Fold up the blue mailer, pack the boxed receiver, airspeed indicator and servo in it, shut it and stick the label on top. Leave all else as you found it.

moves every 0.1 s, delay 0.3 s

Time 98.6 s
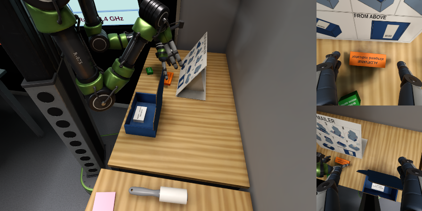C547 R517604421542591507516500401126t500425646i512574647m488574647e444615371 L517668481535593491476500403126t500575645i512426647m488426647e420615477

L498528502
L498530502
L498528501
L499523500
L499515499
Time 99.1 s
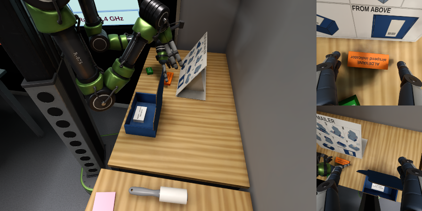C547 R517604421542591507516500401126t500425646i512574647m488574647e444615371 L517674482535593491476500403126t500575645i512426647m488426647e420615477

hold
hold
L499500500
hold
hold
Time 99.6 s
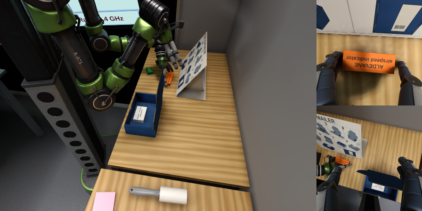C547 R517604421542591507516500401126t500425646i512574647m488574647e444615371 L517682482535593491476500403126t500575645i512426647m488426647e421615477

Lt500495500i500505500m500505500
hold
Lt500495500
Lt500495499i500503499m500504499
Lt500495500i500504500m500504500
Lt500495500m500504500
Lt500498501i500501500m500501500
Lt500495502i500503501m500504501
